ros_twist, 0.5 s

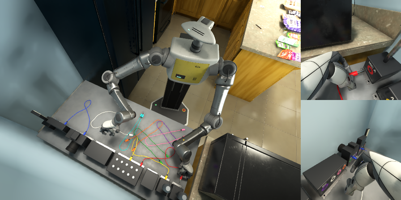R 599 -484 162, 38 1 -93, 0 -100 -1, 10, tips 17 32 122, 18 70 123, 7 46 80, -11 43 71. L 758 92 50, 43 -32 -84, -25 -94 23, 0, tips 18 -42 122, 19 -64 122, 7 -48 68, -11 -46 60. Base. Camera 821 -169 1229, -47 -6 -88, -19 98 4

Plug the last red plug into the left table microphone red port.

right_twist: {linear: {x: -0.001, y: 0.000, z: 0.001}, angular: {x: 0.00, y: 0.00, z: 0.00}}
right_gripper: {position: 0.010}
right_thumb: {thumb_x: 0.000, thumb_y: 0.000, thumb_z: 0.000}
right_index: {index_x: 0.000, index_y: 0.000, index_z: 0.000}
right_middle: {middle_x: 0.000, middle_y: 0.000, middle_z: 0.000}
right_ring: {ring_x: 0.000, ring_y: 0.000, ring_z: 0.000}
left_twist: {linear: {x: 0.014, y: -0.004, z: -0.008}, angular: {x: -0.01, y: 0.01, z: -0.01}}
left_gripper: {position: 0.000}
left_thumb: {thumb_x: 0.000, thumb_y: 0.000, thumb_z: 0.000}
left_index: {index_x: 0.000, index_y: 0.000, index_z: 0.000}
left_middle: {middle_x: 0.000, middle_y: 0.000, middle_z: 0.000}
left_ring: {ring_x: 0.000, ring_y: 0.000, ring_z: 0.000}
cmd_vel: {linear: {x: 0.000, y: 0.000}, angular: {z: 0.000}}
